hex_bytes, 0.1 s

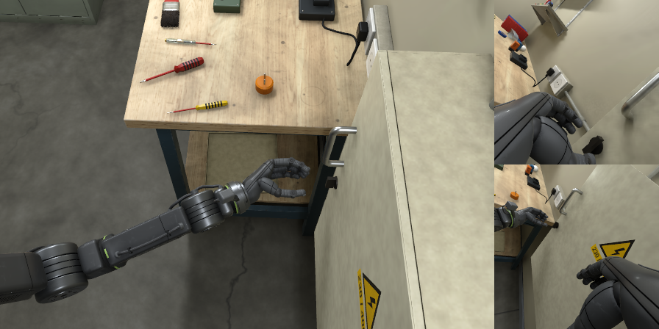R 2 638 61, 0 100 0, 74 0 67, 81, tips 13 -10 103, 18 89 104, 3 90 105, -11 90 102, -24 88 86. L 108 799 416, 98 1 -20, -20 2 -98, 35, tips 12 -16 104, 18 -63 105, 3 -63 105, -10 -64 102, -23 -66 91. Camera 1883, 0 87 49, 100 0 0

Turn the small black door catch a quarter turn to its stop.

8008008008008008000008008008008008008008008008008008008008008008007DF803835800800800902800800800800800800800800800800800800800800800
